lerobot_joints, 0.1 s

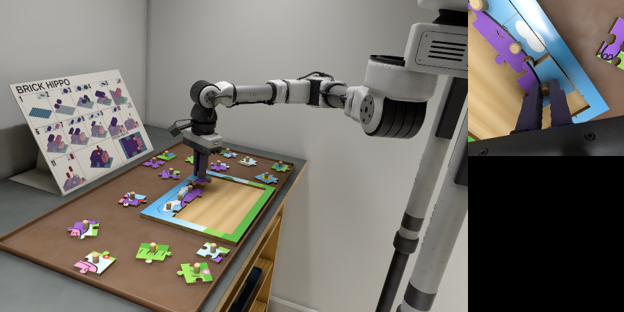R joints 63 85 -94 113 -96 89 -16, 689 -49 56, 0 -1 -100, 92 -40 0, 11. Torso joints 606. Base. Camera 273 839 482, 32 -88 -35, -92 -37 10
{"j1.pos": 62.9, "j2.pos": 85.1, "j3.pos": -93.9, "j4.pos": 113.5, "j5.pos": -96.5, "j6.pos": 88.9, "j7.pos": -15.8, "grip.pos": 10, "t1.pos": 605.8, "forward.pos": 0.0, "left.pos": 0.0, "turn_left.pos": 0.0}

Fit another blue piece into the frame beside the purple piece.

{"j1.pos": 62.9, "j2.pos": 84.5, "j3.pos": -95.0, "j4.pos": 113.4, "j5.pos": -97.5, "j6.pos": 88.1, "j7.pos": -15.6, "grip.pos": 0, "t1.pos": 605.8, "forward.pos": -0.2, "left.pos": 0.0, "turn_left.pos": 0.0}
